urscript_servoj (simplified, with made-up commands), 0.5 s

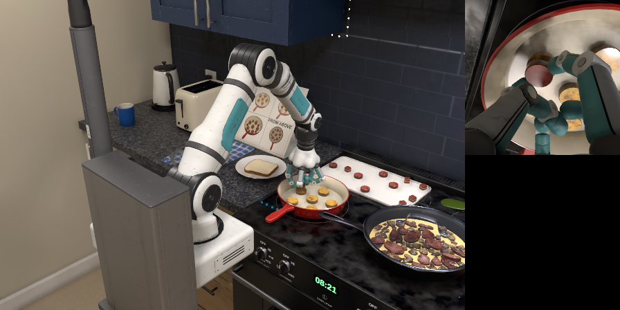R joints -8 39 95 5 44 119, 633 98 44, 2 7 -100, -42 -90 -7, 39, tips 0 28 100, 22 -7 146, 16 22 108, -16 22 108, -22 -6 147. Torso joints 751. Base. Camera -538 -758 872, 62 64 -44, 71 -70 -2
servoj([-0.1410, 0.6874, 1.6592, 0.0908, 0.7620, 2.0854])
rq_move(192)
set_thumb([0.000, 0.028, 0.100])
set_index([0.022, -0.007, 0.146])
set_middle([0.016, 0.022, 0.108])
set_ring([-0.016, 0.022, 0.108])
set_little([-0.022, -0.006, 0.147])
set_torso([0.751])
set_base([0.000, 0.000, 0.0000])

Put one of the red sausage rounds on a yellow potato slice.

servoj([-0.1410, 0.7028, 1.6591, 0.0926, 0.7444, 2.0832])
set_index([0.014, -0.006, 0.143])
set_middle([0.016, 0.021, 0.109])
set_ring([-0.015, 0.022, 0.109])
set_little([-0.014, -0.006, 0.144])
set_base([0.000, 0.000, -0.0001])
